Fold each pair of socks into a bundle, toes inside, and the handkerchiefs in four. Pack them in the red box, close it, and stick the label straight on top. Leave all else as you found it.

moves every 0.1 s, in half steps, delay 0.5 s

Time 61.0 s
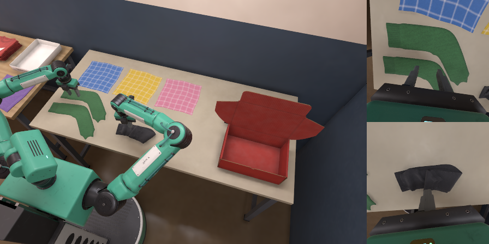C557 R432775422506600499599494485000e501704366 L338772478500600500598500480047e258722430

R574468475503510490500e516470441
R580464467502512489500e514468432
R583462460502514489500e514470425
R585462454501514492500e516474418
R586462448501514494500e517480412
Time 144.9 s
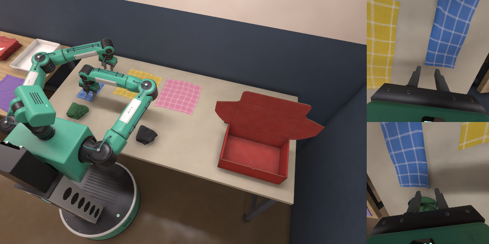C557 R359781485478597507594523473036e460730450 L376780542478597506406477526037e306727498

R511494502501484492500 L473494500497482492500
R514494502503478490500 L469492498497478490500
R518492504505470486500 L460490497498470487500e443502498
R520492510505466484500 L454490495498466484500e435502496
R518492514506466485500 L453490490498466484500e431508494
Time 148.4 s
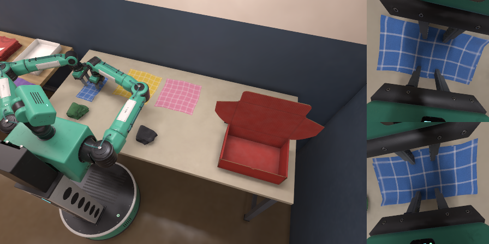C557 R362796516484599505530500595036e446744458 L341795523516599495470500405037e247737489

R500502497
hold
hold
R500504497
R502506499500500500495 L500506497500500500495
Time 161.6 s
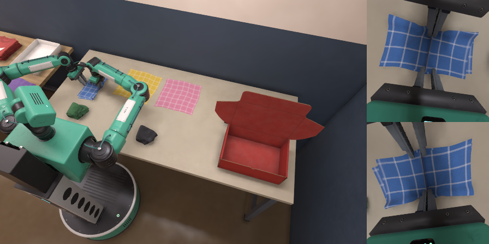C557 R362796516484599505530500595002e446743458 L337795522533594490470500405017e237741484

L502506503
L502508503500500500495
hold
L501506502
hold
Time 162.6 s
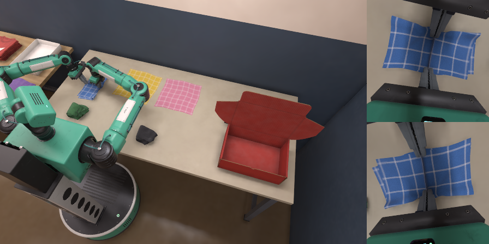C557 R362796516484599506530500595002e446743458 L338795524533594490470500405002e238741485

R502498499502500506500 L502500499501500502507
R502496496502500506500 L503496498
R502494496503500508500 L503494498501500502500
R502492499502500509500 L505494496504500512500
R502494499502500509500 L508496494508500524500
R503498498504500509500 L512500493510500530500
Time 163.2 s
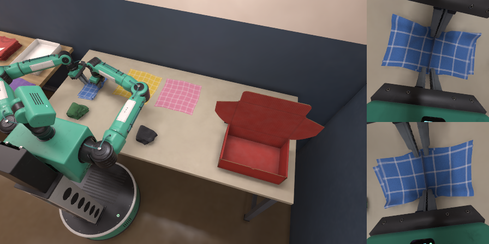C557 R362796516482598506530500595002e447743457 L338795524533594490470500405012e239741485

R502498496504500509500 L511500494510500530500
R500498497503500510500 L508498494510500530500
R499498498502500509500 L508498494509500528500
L506506495506500518500
R502498499501500502500 L503510498
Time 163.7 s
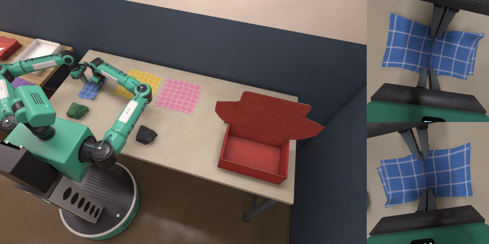C557 R363795516475597508530500595002e450745456 L339794524521597493470500405008e242739487

R500498497
L500504497
L500504497
hold
L500504497500500500505
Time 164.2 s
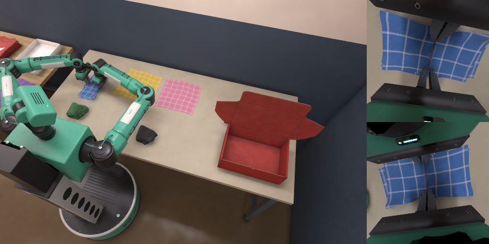C557 R363795516469595510530500595002e453748455 L341795523500600500470500405008e254733492

hold
L500504497498500501504
hold
L500504497499500498505
hold
hold
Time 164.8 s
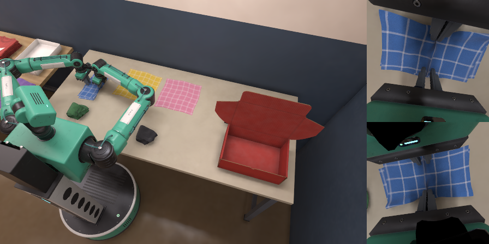C557 R363795516469595510530500595002e454748454 L341795523500600501470501405012e254734492

hold
L502504499500500500504
hold
L499504498500500500505
Le503494500
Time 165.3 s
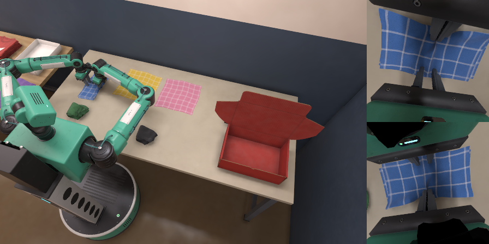C557 R362795516469595510530500595002e454748454 L341795523500600500470500405021e254734492

hold
hold
L500504497498500501504
hold
L502504499500500500505
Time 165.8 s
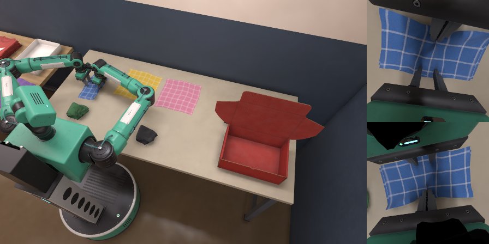C557 R363795516469595510530500595002e454748454 L341795523500600501470501405030e254734492

hold
hold
hold
hold
hold
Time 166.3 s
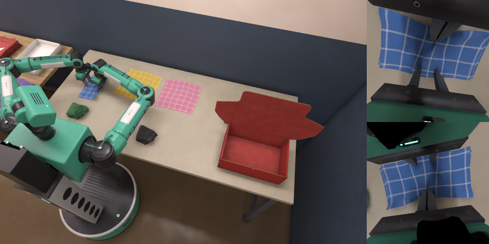C557 R362795516469595510530500595002e454748454 L341795523499600500470500405038e254732492

hold
L500506500499500498497
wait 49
L500506497498500501496
hold
hold
hold
L500506497500500500496
hold
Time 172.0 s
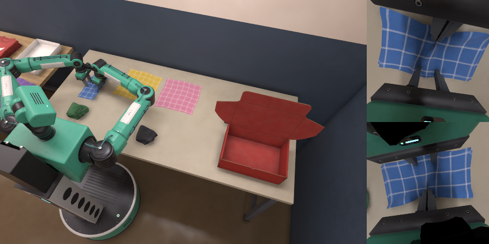C557 R363795516469595510530500595002e454748454 L341795523500600501470501405035e254732492

L500506497499500498497
hold
L500506497497500500497
L500506497498500501500
L500506497500500500497
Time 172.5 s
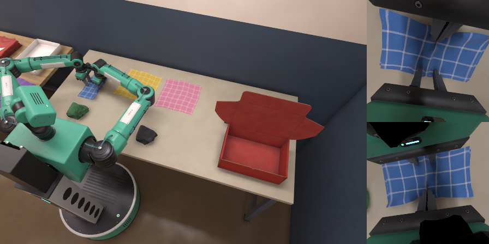C557 R363795516469595510530500595002e454748454 L341795524499600501470501405027e254732492

hold
L500506497499500498497
hold
L500506497498500501497
hold
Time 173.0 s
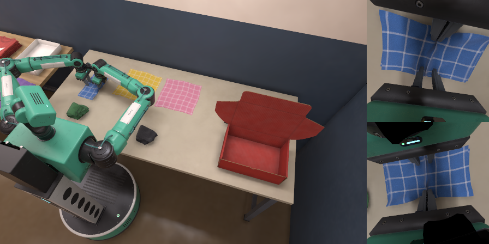C557 R363795516469595510530500595002e454748454 L341795524500600501470500405019e254732492

L500506497500500500497
hold
L500506497499500498497
hold
hold
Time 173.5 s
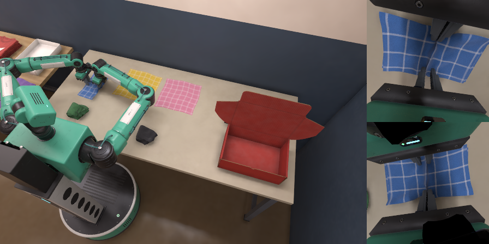C557 R363795516469595510530500595002e454748454 L341795524499600500470500405014e254733492

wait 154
R502488499498500494500 L499492498498500494500
R499476498497500490500 L498478497496500488500
R496466498498500487500 L498464497495500486495
R499462496496498485500 L500456497496500485500
R503458498495500486500 L503454498495500484500
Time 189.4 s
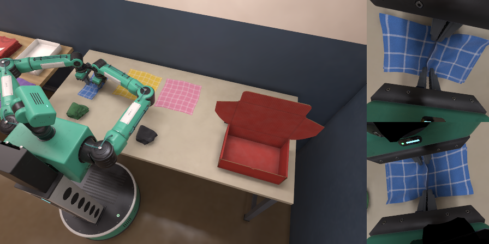C557 R363795516469595510530500595002e454748454 L341795524500600500470500405008e254733492

R503458498496500488500 L502452496495500486500
R503454498 L502450496497500492500
R502448496 L503444498e504480499
R502442496499500498500 L503440498e507474500
R500438497 L502436499e510474500
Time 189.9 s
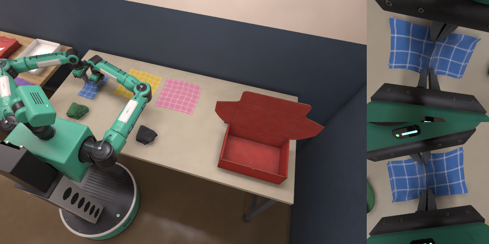C557 R362789516478597508530499595002e449742456 L341789524510600497470500405006e249733490

R499434498500500500500 L502434499e509474498
R500434497 L502436499
R503456498 L502458496
hold
hold
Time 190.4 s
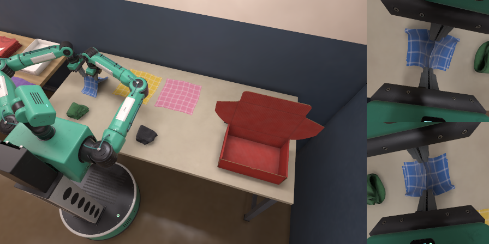C557 R363776516484598505530500595002e445733457 L341775523516599495470500405002e247729489

hold
hold
hold
hold
hold
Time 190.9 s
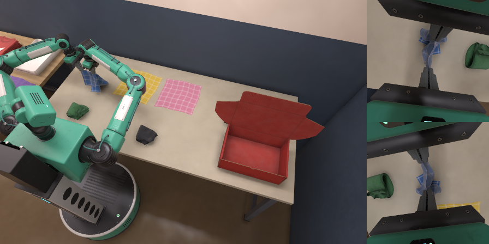C557 R363764516484598505530500595002e443727457 L341763523516599495470500405002e249724488

hold
hold
hold
hold
hold
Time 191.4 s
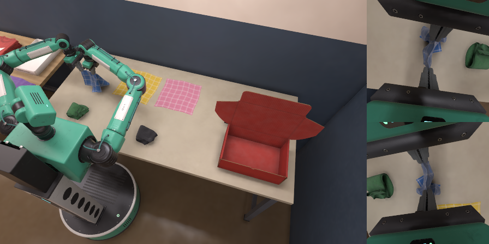C557 R362764516484599505530500595002e443727457 L341763523516599495470500405002e249724488

hold
R500498497500500500511
hold
hold
hold
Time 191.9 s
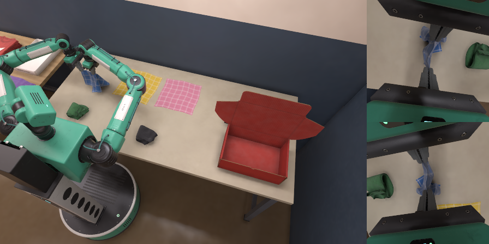C557 R362764516484599505530500595002e443727457 L341763523516599495470500405002e249724488

R502498496500500500512
hold
hold
hold
R505496496500502500504 L502496499
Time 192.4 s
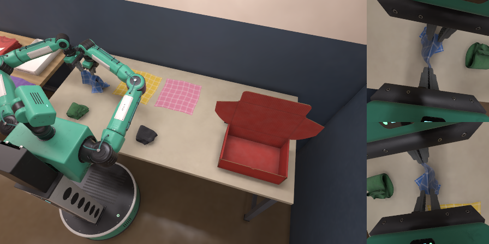C557 R362764516484599505530500595013e443727457 L341763523516599495470500405002e249724488

R516492491499508498500 L502490499
R530486480498514497503e522482489 L500484497
R550478467496516495500 L502476496
R568470457496518495503 L502470496
R578468451496518495500 L503466498
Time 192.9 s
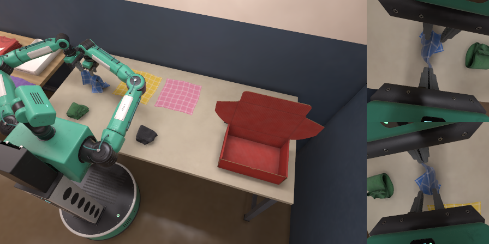C557 R362764516484599505530500595025e443727457 L341763523516599495470500405002e249724488

R583470448496516495503 L502464499
R582474446495516494500e566486458 L500466497
R580480447495518494500e562486456 L500472497
R576486448496520495500e561492454 L503476498501500504500
R574490449495522496500e558496454 L509478496503500508500
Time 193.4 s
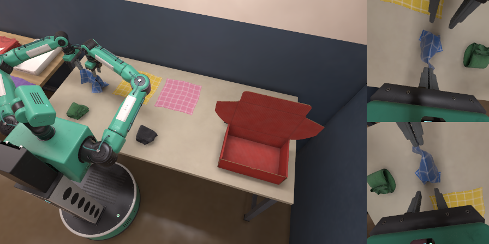C557 R372760510487599505542501591035e452723452 L341759523516599495470500405002e249722488

R574490449496524495500 L517478492504500509500
R573492448496522495500 L522480489503500510500
R574492445496522495500 L526482488503500510500
R574494445498524497500 L530484487504500509500e540476507
R574494445498524497500 L534484485503500508500e542476506
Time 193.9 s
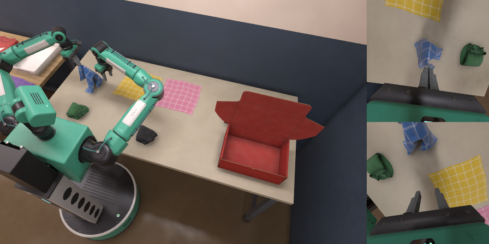C557 R394754496492600503557501582038e471720440 L341751523515599495470500405002e251719488

R571494444496522495500 L535486484503500508500e543480508
R568496447496522495500 L535490486502500509500e546484508
R565498446496524495500 L535494484503500508500
R563500448498526497500e538504434 L539500478501504502500
R560502447499526498500 L542504473500508497500
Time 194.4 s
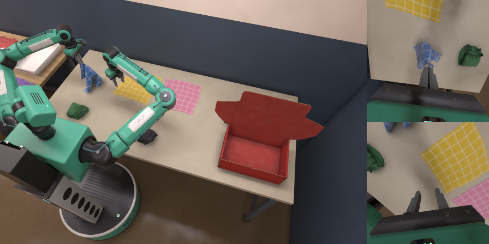C557 R414752483496600502573501568038e487720425 L347746521506600498470500405002e260713489

R559504446500526500500 L545508466499510496500
R559506446500528500500 L547512462498510494500
R558508447499528498500 L550516457498510494500e532506509
R554510449499528498500 L551520454498508494500e535502506
R550510453500528500500 L551522452499508496500
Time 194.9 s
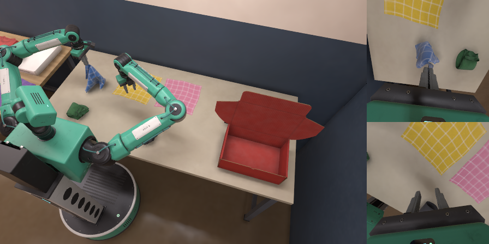C557 R432752468500600501587500550038e499721407 L358745517500600500469500405002e270709491

R548510457500528500500 L550524450499510496500
R541508462499526498500 L548524451498510494500
R534508469499526498500 L546526455498508494500
R529506476500522500500 L543528458498508494500e535508506
R528506477500518500500 L543532458500508493500
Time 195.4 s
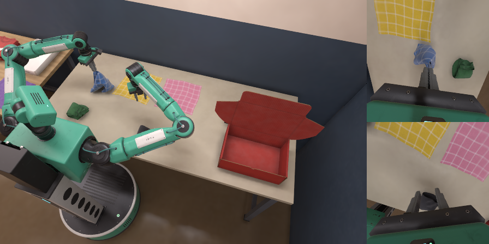C557 R448754454500600501597500526038e507726387 L371749507505600499461501408002e278709493

R526506478500516500500 L543536458501508494500
R524506479499514498500 L542542456499508496500
R523506480499514498500 L540548457498508494500
R521506482500514500500 L540552457500508493500
R518506484500516500500 L539556456500508493500e539526506
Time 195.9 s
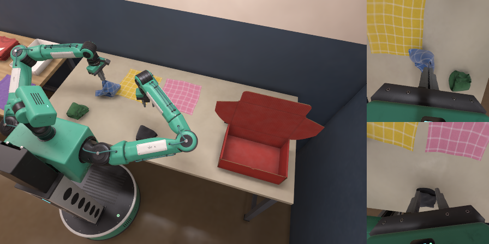C557 R460757445500600501600500502038e511731372 L385756495509600497453501412002e288712495

R516506485500516500500 L539558456500508493500e538526504
R513504488500516500500 L538562457500508493500e541534504
R510504490500514500500 L538566457500508493500e542536503
R507504492500514500500 L538568457500508493500
R502504493500514500500 L531562462499506496500
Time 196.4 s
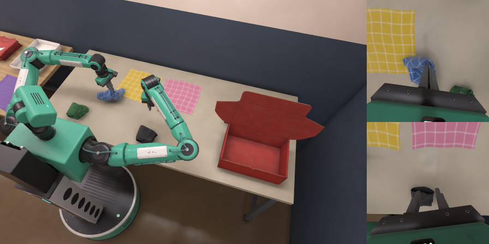C557 R467760440500600500599500488038e512734363 L397769483513599496447504415002e298717497

L516534478
R497500500 L502508493
hold
hold
hold
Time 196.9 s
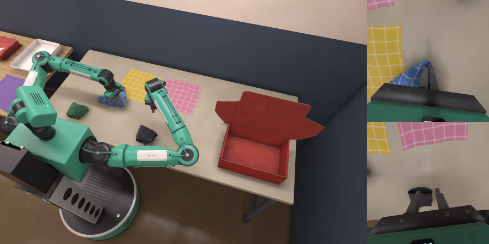C557 R471761437500600500596501474038e512736359 L409786472519598494441507419002e309726498

hold
R494496499 L496498501
hold
hold
hold
hold
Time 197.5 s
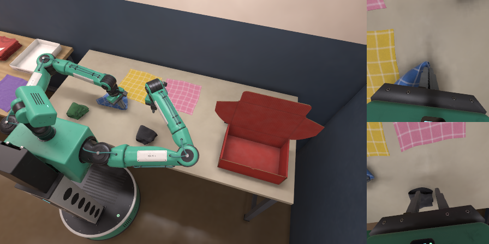C557 R471762437500600500595501470038e512737358 L411791469519598494440507420002e311728498

L496498498500502500511
hold
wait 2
L499498498502500499513
hold
hold
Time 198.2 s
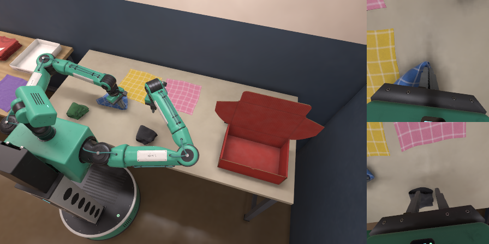C557 R471762437500600500595501470038e512736358 L411791469519598494440507420008e311728498

hold
L497488500500500500505
L494466502
L490446503500500500505
L487434502e485468496
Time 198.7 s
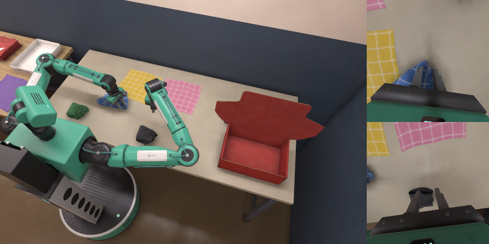C557 R471762437500600500595501470038e512736358 L411791469520598494440507421026e311728498

L482436503500506500500e484466495
L480446507501520502500
L478458511505532504500
R497498500 L478464517505536504500
L474464522505536504500
